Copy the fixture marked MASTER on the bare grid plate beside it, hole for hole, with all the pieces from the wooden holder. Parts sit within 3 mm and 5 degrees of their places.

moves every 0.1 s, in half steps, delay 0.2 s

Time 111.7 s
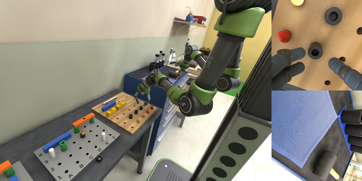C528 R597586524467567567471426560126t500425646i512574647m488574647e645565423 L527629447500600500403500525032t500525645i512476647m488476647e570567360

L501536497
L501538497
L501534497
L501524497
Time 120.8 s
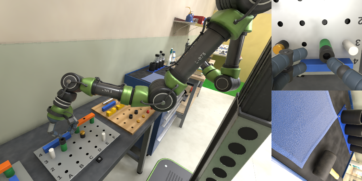C528 R597586523467567567471426560126t500425646i512574647m488574647e645564423 L438616354502600502432503426028t500523645i512478646m488478646e534559357

L621498606500542500500
L623500607500542500500
L624500609500542500500
L624500609500542500500
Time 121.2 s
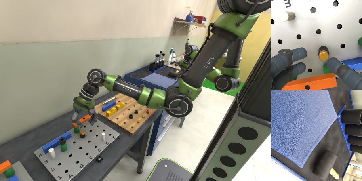C528 R597586523467567567471426560126t500425646i512574647m488574647e645565423 L457614371502600501417502444028t500523645i512477647m488478646e551565358

L621500607500542500500
L621500607502542499500
L621500607502542499500
L624500609502544499500
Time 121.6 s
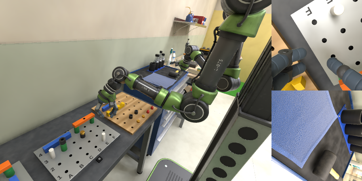C528 R597586523467567567471426560126t500425646i512574647m488574647e645565423 L480614391501600500405501469028t500523645i512477647m488478646e571568354

L624500609502544499500
L624500609502544499500
L624500609502542499500
L622500609502542499500
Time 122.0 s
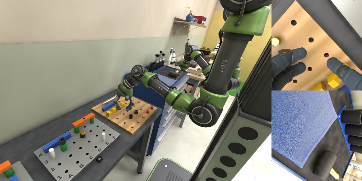C528 R597586523467567567471426560126t500425646i512574647m488574647e645565423 L501614410501600499400500494028t500523645i512477647m488478646e577567349

L622506609502542499500
L622514609502542499500
L624532609502542499500
L621548607502542499500
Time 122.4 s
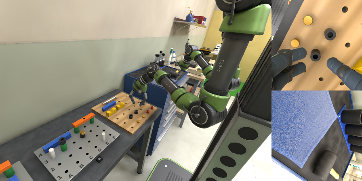C528 R597586523467567567471426560126t500425646i512574647m488574647e645565423 L520615426500600499401500516028t500523645i512477647m488478646e576567347

L613562602501540497500
L600566590501534497500
L577556568503526497500
L552540545504518499500
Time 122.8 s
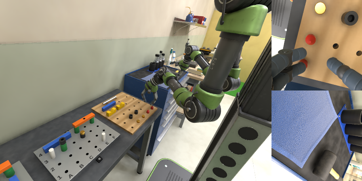C528 R597586523467567567471426560126t500425646i512574647m488574647e645565423 L540623444499600499408500539028t500523645i512477647m488478646e573568352

L528522524
L512508510502504499500
hold
hold
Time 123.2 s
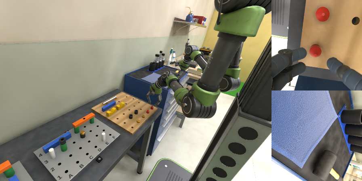C528 R597586524467567567471426560126t500425646i512574647m488574647e645565423 L548630452499600500413500549028t500523645i512477647m488478646e572568357

hold
hold
hold
L499500496
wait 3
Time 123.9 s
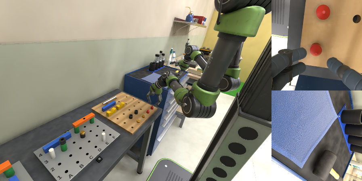C528 R597586524467567567471426560126t500425646i512574647m488574647e645565423 L548630452500600500413500549028t500523645i512477647m488478646e572568357

L501510497
L501522497
L501536497
L501542497
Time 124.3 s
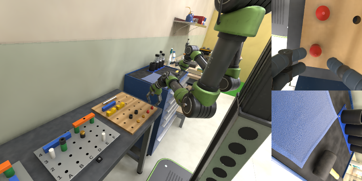C528 R597586524467567567471426560126t500425646i512574647m488574647e645565423 L548631452500600500413500549028t500523645i512477647m488478646e572568357

L501540497
L501532497
L501520497
hold
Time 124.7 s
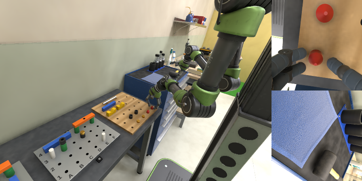C528 R597586524467567567471426560126t500425646i512574647m488574647e645565423 L548638451500600500413500549028t500523645i512477647m488478646e572568358

hold
Lt500501500
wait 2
Lt500496500i500504500m500504500
hold
Lt500496500i500504500m500504500
Lt500496500i500504500m500504500
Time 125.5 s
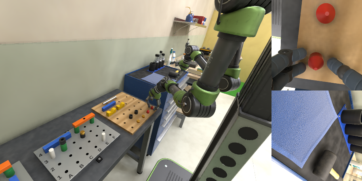C528 R597586523467567567471426560126t500425646i512574647m488574647e645565423 L548639451500600500413500549028t500523645i512478646m488478646e572567358

Lt500496500i500504500m500504500
Lt500496500i500504500m500504500
Lt500496500i500504500m500504500
Lt500501500i500504500m500499500
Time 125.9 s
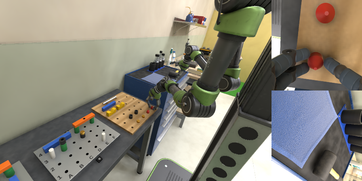C528 R597586524467567567471426560126t500425646i512574647m488574647e645565423 L548639451500600500413500549018t500518645i512483646m488483646e572567358

Lt500498499i500501499m500501499
Lt500494498i500503499m500504499
Lt500490497i500505498m500507498
Lt500490497i500506498
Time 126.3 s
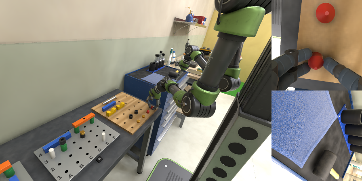C528 R597586523467567567471426560126t500425646i512574647m488574647e645565423 L548639451500600500413500549016t500518645i512485647m488484646e572567358

Li500507498m500507498
hold
hold
L499490498
L499476498
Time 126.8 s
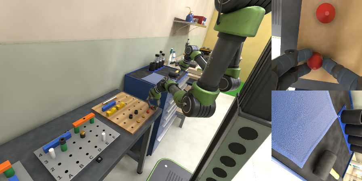C528 R597586524467567567471426560126t500425646i512574647m488574647e645565423 L548639451500600500413500549013t500515645i512485646m488486646e572567358

L499450498
L499428496
L490410491500496500500
L477404483500492500500
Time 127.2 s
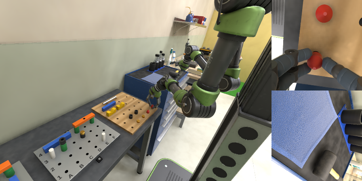C528 R597586524467567567471426560126t500425646i512574647m488574647e645565423 L548634451500600500413500549013t500515645i512485646m488486646e572568358

L450410467500482500500
L420424450500474500500
L395448433497464499500
L379470422497458499500
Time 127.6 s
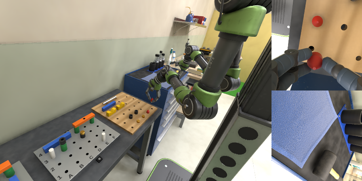C528 R597586524467567567471426560126t500425646i512574647m488574647e645565423 L543619448500600501410500543013t500515645i512485646m488486646e572568355

L370486417497456499500
L365494414500454500500
L365498414500454500500
L365500414499454503500
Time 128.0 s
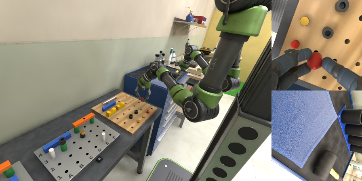C528 R597586523467567567471426560126t500425646i512574647m488574647e645565423 L522613435502600500402502520013t500515645i512485646m488486646e573568353

L365500414498454501500
L365500414498454501500
L365500414498454501500
L365500414499454503500
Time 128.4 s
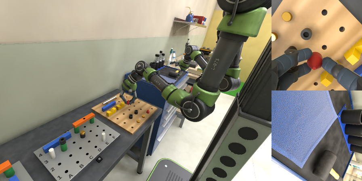C528 R597586523467567567471426560126t500425646i512574647m488574647e645565423 L499613421502600501400502493013t500515645i512485646m488486646e571568356

L365500414499454503500
L365498414501454502500
L365498414500454500500
L365498414500456500500
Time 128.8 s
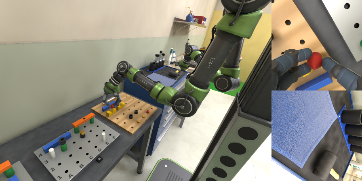C528 R597586523467567567471426560126t500425646i512574647m488574647e645565423 L476614407502600501406503467013t500515645i512485646m488486646e562567361

L376498421498458501500
L390498429498464501500
L417498447499472503500
L445498464499480503500
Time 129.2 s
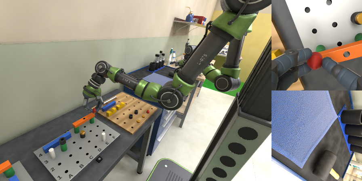C528 R597586523467567567471426560126t500425646i512574647m488574647e645565423 L451614392503600502419504442013t500515645i512485646m488486646e543562367

L472498482
L491496493
hold
hold
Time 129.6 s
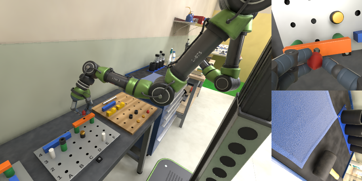C528 R597586523467567567471426560126t500425646i512574647m488574647e645564423 L444614387502600502424503435013t500515645i512485646m488486646e537560367

Lt500493497i500508497m500508497
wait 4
L503498501
hold
hold
hold
